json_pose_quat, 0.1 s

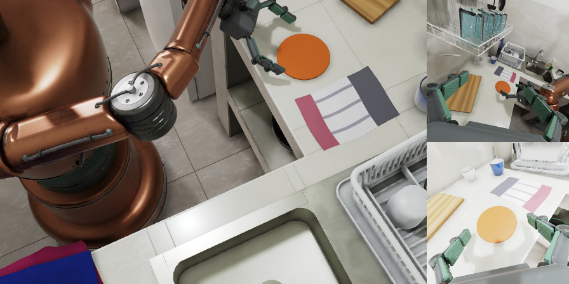R 603 304 954, 78 9 -62, 13 -99 2, 138. L 486 536 1258, 76 -45 -47, -50 -86 3, 138. Camera 740 -413 2113, -17 33 -93, 93 35 -5
{"right": {"position": [0.603, 0.304, 0.954], "rotation": [0.021, -0.897, -0.063, -0.438], "gripper": 0.138}, "left": {"position": [0.486, 0.536, 1.258], "rotation": [0.145, 0.830, -0.216, 0.493], "gripper": 0.138}}

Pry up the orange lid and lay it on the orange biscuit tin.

{"right": {"position": [0.625, 0.313, 0.929], "rotation": [0.042, -0.876, -0.077, -0.475]}, "left": {"position": [0.486, 0.535, 1.258], "rotation": [0.145, 0.830, -0.217, 0.493]}}
